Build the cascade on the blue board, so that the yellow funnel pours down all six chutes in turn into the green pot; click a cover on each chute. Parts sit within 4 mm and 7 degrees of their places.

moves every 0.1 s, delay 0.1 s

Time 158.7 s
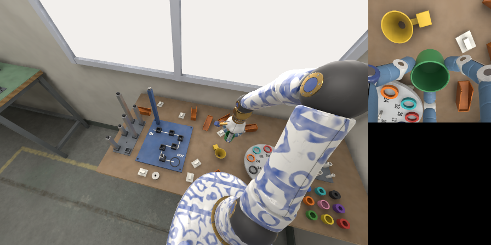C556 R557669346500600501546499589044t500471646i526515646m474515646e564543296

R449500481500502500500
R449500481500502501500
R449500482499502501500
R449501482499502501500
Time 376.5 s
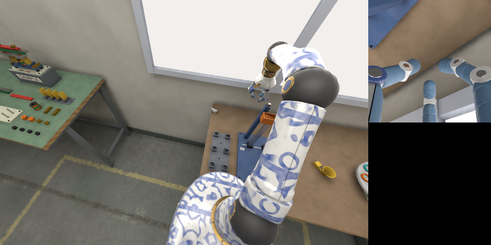C556 R595642391512599505489497599029t500477647i520511647m481511647e569557312

R464531525507494495500
R461532522508494495500
R458532517508494494500
R458531512507494494500
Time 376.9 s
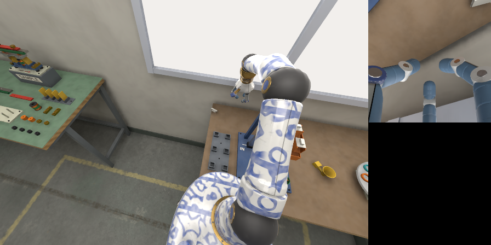C556 R577658403519597518479487597030t500477647i520511647m480511647e557562319

R456531508506494494500
R455532504506494494500
R456532502507495494500
R460532501507495494500
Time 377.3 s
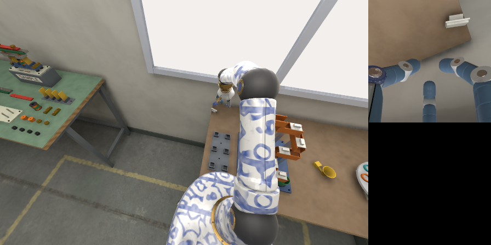C556 R558672406526592528469480593030t500477647i520511647m480511647e541566323

R466531501505495495500
R474529500504496495500
R485525500504497496500
R492519500503498497500
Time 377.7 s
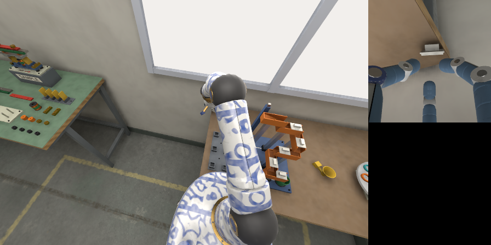C556 R546684406530588536463476590030t500477647i520511647m480511647e529572325

R497510500501499499500
hold
hold
hold
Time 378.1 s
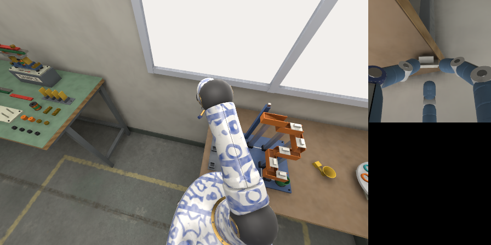C556 R544689407532587539460475588030t500477647i520511647m480511647e524576326

R503503501500499500500
R507506502500497500500
R508508503500496500500
R507508503500497500500
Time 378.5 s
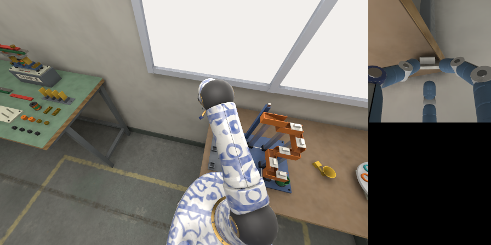C556 R546691407531587539458475587030t500477647i520511647m480511647e525577326

R506508505
R507510506
R506509506
R504506506
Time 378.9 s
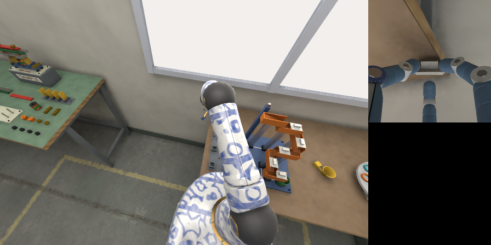C556 R549695409530587540456475587030t500477647i520511647m480511647e527580329

R504503504
R503500504
R503497503
R503495503
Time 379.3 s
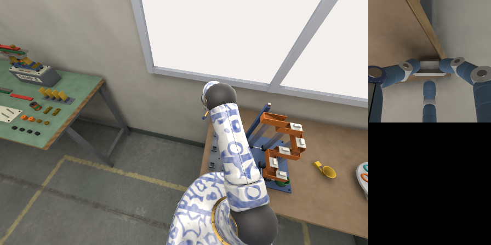C556 R550696412530587540456475587030t500477647i520511647m480511647e529583330

R503494504
R504494505
R505494506
R505495506
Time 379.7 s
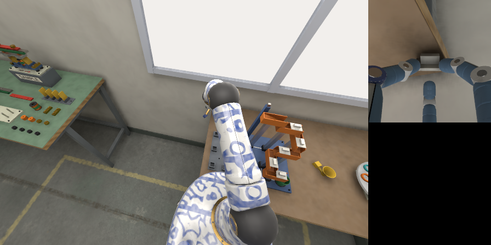C556 R552693413530587540456475586030t500477647i520511647m480511647e531582330

R505496507
R505497507
R505498507
R506499507
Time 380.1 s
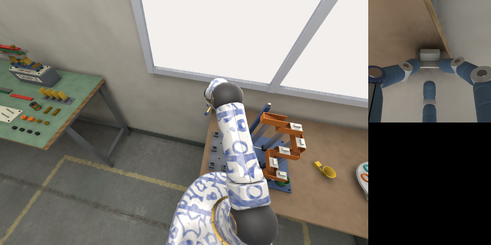C556 R554692417530587540456475586030t500477647i520511647m480511647e535583331

R506500507
R505501507
R505502507
R505501506
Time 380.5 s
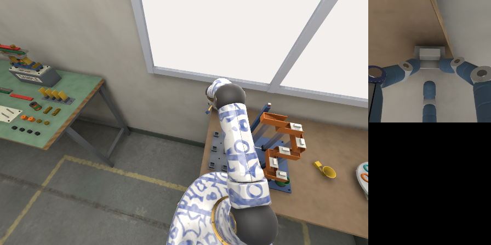C556 R556692420530587540456475587030t500477647i520511647m480511647e538586332

R502495502
R499490498
R499492498
hold
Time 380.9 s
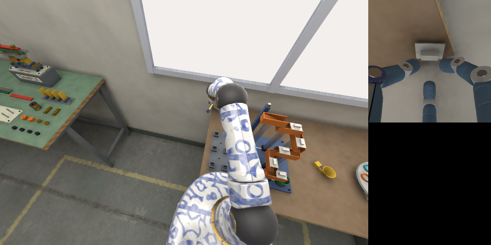C556 R557690420530587540456475586030t500477647i520511647m480511647e538584332

R500500500
hold
R500500500t500497500i502502500m498502500
R502502503500501500500t500492500i507504500m493504500
R504504506499502501500t500492500i507504500m493504500
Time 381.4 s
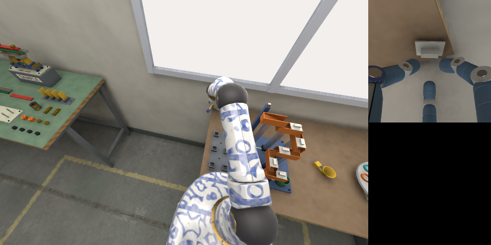C556 R557690420530587540456475586031t500476647i520512647m480512647e538584332

R506506507499502501500
R506506506499502501500
R502504504
R501502502
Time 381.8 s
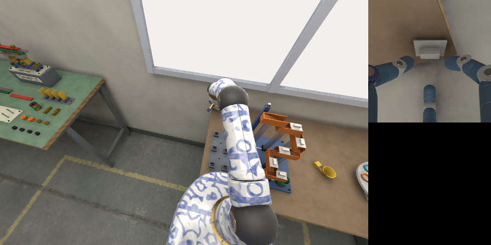C556 R558692423530588538459476588047t500469647i527516647m473515647e541589334

R501506500
R500510500
R500510500
R500508500
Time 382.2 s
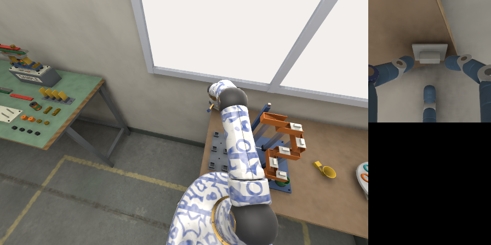C556 R559695424530588538459476588047t500468647i527516647m473516647e541592335

R500505499
hold
hold
hold
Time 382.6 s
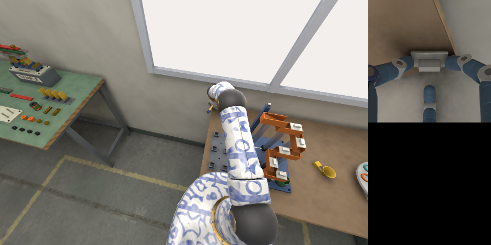C556 R559697423530588538459476588047t500468647i527516647m473516647e541593335

Rt500503500i497498500m502499500
Rt500508500i492496500m507496500
Rt500502500i498499500m502499500
Rt500504499i494496498m506497498
Rt500505498i493495497m505497498
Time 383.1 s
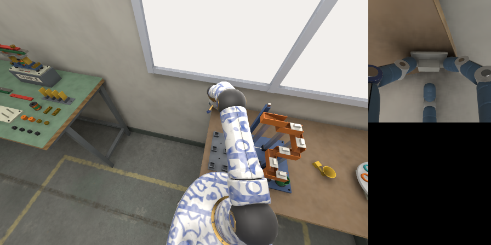C556 R559697423530588538459476588040t500472647i524515647m477513647e540593335

Rm505497498
hold
R500498500
R501497499
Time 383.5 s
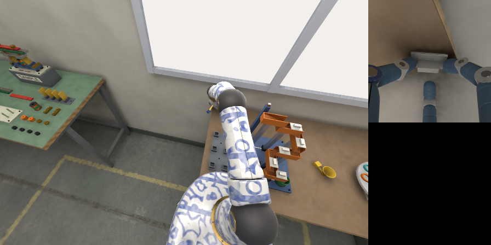C556 R559697423530588538459476588035t500472647i522516647m482511644e540593335

R502497493
R502498486
R503499477
R504499470
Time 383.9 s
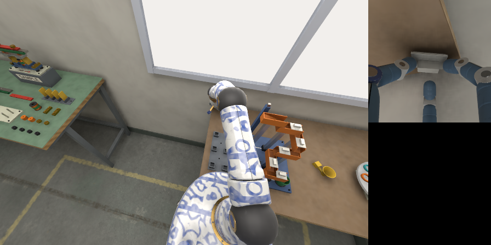C556 R559696420530588538459476588035t500472647i522516647m482510644e540589334

R505499466
R505499465
R504500469
R504501474
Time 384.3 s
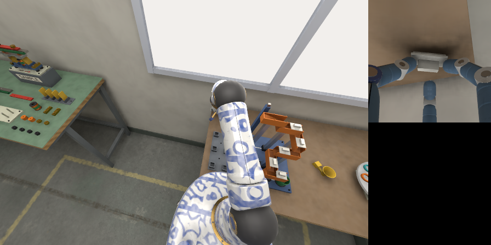C556 R562696405530587538459475588035t500472647i522516647m482510644e533578329

R503502482
R502502489
R501502495
R500501499
